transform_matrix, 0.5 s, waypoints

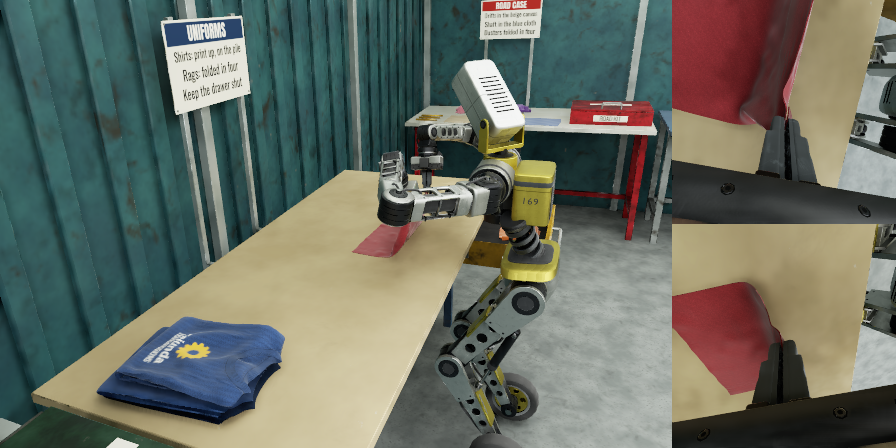R 315 -151 978, -10 34 -94, -99 0 11, 2. L 313 114 977, -10 -34 -94, -99 -1 11, 2. Base. Camera -182 1711 1620, 40 -84 -37, -91 -41 -5
right matrix: -0.033 -0.994 -0.101 0.315 -0.941 -0.003 0.337 -0.151 -0.336 0.107 -0.936 0.978; gripper: 0.002
left matrix: 0.044 -0.994 -0.098 0.313 -0.942 -0.008 -0.336 0.114 0.333 0.107 -0.937 0.977; gripper: 0.002
base: 0.000 0.000 0.000

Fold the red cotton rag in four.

right matrix: -0.048 -0.992 -0.115 0.354 -0.951 0.010 0.310 -0.154 -0.307 0.124 -0.944 0.970; gripper: 0.000
left matrix: 0.028 -0.993 -0.115 0.355 -0.953 0.008 -0.304 0.112 0.303 0.118 -0.946 0.968
